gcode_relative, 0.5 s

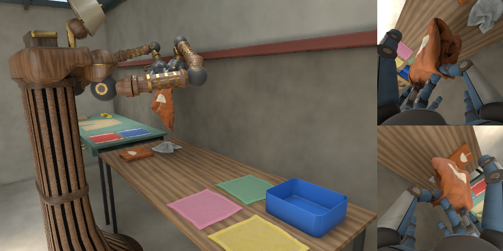R 639 -43 549, 1 34 -94, 4 94 34, 1, tips 0 -12 174, 116 0 177, 0 9 173, -116 0 177. L 645 88 549, -2 -34 -94, 4 94 -34, 1, tips 0 12 174, 116 0 177, 0 -9 173, -115 0 177. Base. Camera -379 -1419 649, 62 75 -22, 77 -64 -4

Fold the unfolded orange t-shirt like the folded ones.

T1 G91 G1 X29.4 Y-52.8 Z-3.8 A0.0 B0.0 C0.0 S0.0
T2 G91 G1 X29.5 Y-52.4 Z-3.5 A0.0 B0.0 C0.0 S0.0
